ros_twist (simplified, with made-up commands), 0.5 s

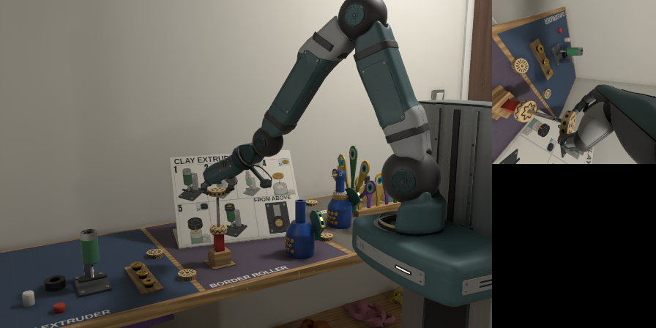R 346 -437 1016, -13 -72 -68, 98 -18 0, 27, tips 15 17 124, 15 74 125, 6 45 63. Base. Camera 694 746 1328, -34 -92 -19, -94 35 -2

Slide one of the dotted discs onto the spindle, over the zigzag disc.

twist: {linear: {x: 0.001, y: 0.003, z: -0.021}, angular: {x: 0.00, y: 0.00, z: 0.01}}
gripper: {position: 0.012}
thumb: {thumb_x: 0.000, thumb_y: 0.000, thumb_z: 0.000}
index: {index_x: 0.000, index_y: 0.000, index_z: 0.000}
middle: {middle_x: 0.000, middle_y: 0.000, middle_z: 0.000}
cmd_vel: {linear: {x: 0.000, y: 0.000}, angular: {z: 0.000}}
